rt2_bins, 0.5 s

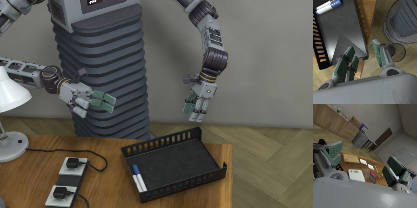R 575 -297 325, 96 25 -9, 27 -87 42, 112. L 581 73 129, -5 -40 -91, -96 27 -7, 50. Camera 1476 -696 1028, -67 45 -58, 58 81 -4

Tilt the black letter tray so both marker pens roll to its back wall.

0 128 128 128 128 128 128 0 129 133 141 128 128 128 140
